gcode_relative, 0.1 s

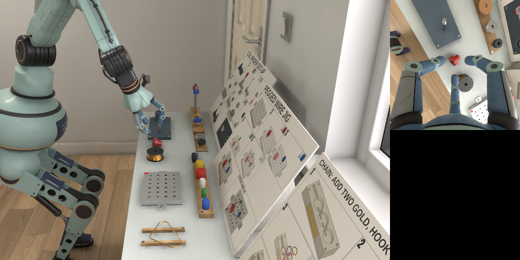R 414 -350 844, 35 28 -89, 61 -79 -1, 44, tips 0 -30 146, 26 15 146, -26 15 146. Base. Camera 482 -1576 1357, 6 91 -40, 100 -5 2

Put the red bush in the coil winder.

G91 G1 X-4.8 Y-0.8 Z0.0 A5.6 B-0.1 C-8.4 S44.0
